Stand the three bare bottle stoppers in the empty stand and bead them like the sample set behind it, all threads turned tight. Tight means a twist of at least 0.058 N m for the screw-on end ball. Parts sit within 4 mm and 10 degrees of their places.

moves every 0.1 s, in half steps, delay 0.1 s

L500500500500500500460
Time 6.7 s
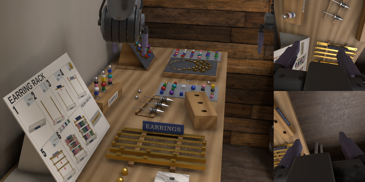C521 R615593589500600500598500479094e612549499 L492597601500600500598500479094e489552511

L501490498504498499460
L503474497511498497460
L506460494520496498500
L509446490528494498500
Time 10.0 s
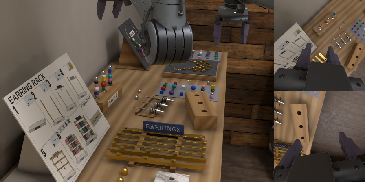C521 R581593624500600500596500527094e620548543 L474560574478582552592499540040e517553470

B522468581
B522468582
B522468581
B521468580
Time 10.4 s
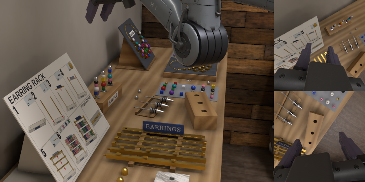C521 R558593634500600500587500550094e616548566 L467560560465582545579499562040e535553469

B521468579
B520469578
B520470576
B519471573
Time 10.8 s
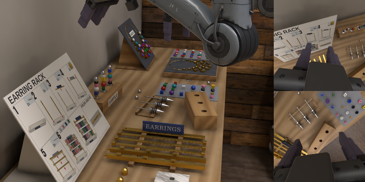C521 R534593639500600500572500570094e607548587 L464560544455582535561499579040e551553473

B518473569
B517474564
B515476559
B514478555
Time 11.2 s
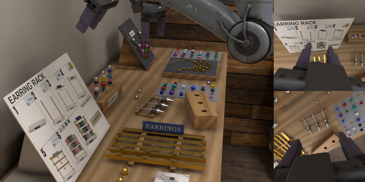C521 R511593638500600500555500584094e594548602 L464560530449582525543499590040e565553479

B512480549
B511483543
B509485537
B507488530
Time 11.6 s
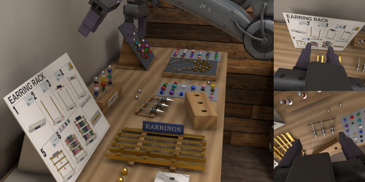C521 R496593634500600500541500591094e583548612 L466560520445582517528499596040e573553486

B506490523
B504493516
B502496509
hold
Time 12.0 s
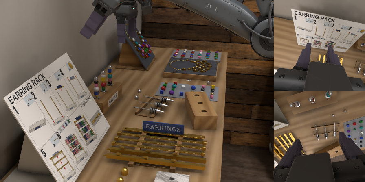C521 R489593631500600500534500594094e578548616 L467560516444582512521499598040e577553489

hold
hold
hold
R500502500 L500502500
R500514500e500514500 L500514500e500514500
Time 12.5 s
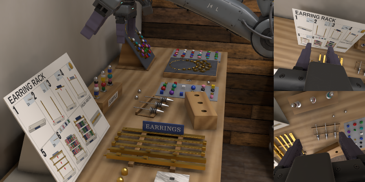C521 R489593631500600500534500594094e577549616 L467560515444582512520499598040e577553489

R500530500e500532500 L500530500e500532500
R502544500e500542500 L500544500e502542502
R500550500e500542500 L500550500e505540505
R500548500e500540500 L500548500e506540503
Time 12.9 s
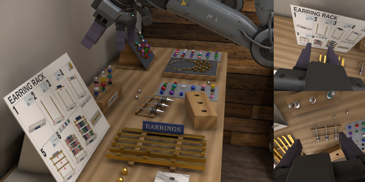C521 R489601631500600500534500594094e577554616 L467568515444582512520500598040e578559489

R500542500e500540500 L500542500e502540500
R500538500e500540500 L500538500e500540500
R500530500e500540500 L500530500e495540495
R500516500e498528500 L500516500e491530492
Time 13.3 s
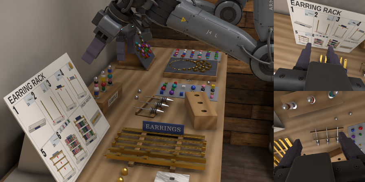C521 R489611631500600500534500594094e578563616 L468578515444582512520499598040e579568490

hold
hold
hold
hold
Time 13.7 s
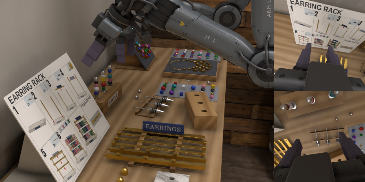C521 R488611631500600500534500594094e577567616 L467578515444582512520499598040e577571489

R521504493500498500460
R545510487500494500460 L500500500
R570516479500488500460
R583518475500484500500
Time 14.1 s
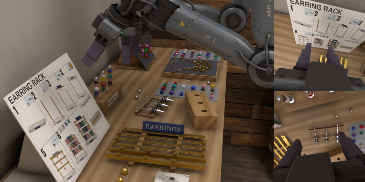C521 R495613629500600500530500595092e582569615 L467579515444582512520499598040e577571489

R590520472500484500460
R590520472500484498460
R592518472500484498468
R590518472500484500500
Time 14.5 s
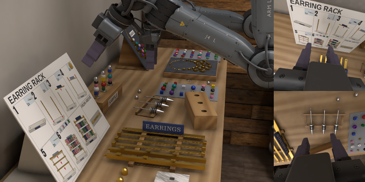C521 R515617623500600500518500598046e602572611 L467578515444582512520499598040e577571489

R592520472500484500500
R592520472498484500500
R590520472498484500500
R589520474500484498500
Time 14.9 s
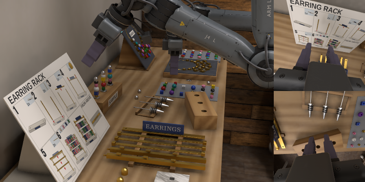C521 R536621617500600500506500600024e623571608 L467578515444582512520499598040e577571489

R587518476500488498500
R581516477500490500500
R562514480
R541510486500498500500
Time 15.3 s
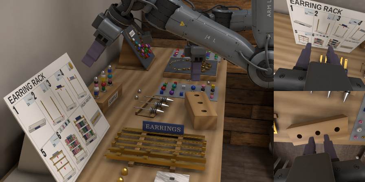C521 R554625611500600500496500600024e643564609 L468579515444582512520499598040e577571489

R519504493
hold
hold
hold
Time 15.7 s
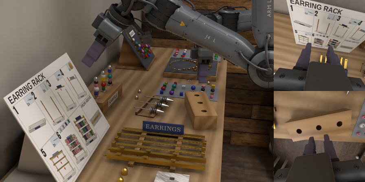C521 R558626610500600500496500600024e648562611 L467578515444582512520499598040e577571489

hold
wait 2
Re498502488
hold
R488506510498502498500
